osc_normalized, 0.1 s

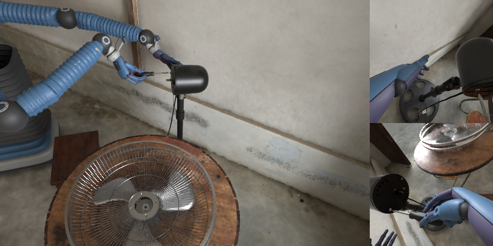R 906 -411 837, 81 21 -55, -16 -82 -54, 17, tips 15 24 145, 24 54 143, 7 59 143, -9 35 58. L 1046 -357 763, -11 -87 -49, -88 -15 45, 5, tips 62 -120 84, 26 -137 132, -5 -143 138, -21 -132 135. Camera 765 -1476 1616, 23 65 -73, 96 -29 5

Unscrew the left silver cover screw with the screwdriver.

[0.000, 0.000, 0.000, 0.000, 0.000, 0.000, 0.96, 0.000, 0.000, 0.000, 0.000, 0.000, 0.000, 0.000, 0.000, 0.000, 0.000, 0.000, 0.000, 0.000, 0.000, 0.000, 0.000, 0.000, 0.000, 0.91, 0.000, 0.000, 0.000, 0.000, 0.000, 0.000, 0.000, 0.000, 0.000, 0.000, 0.000, 0.000]
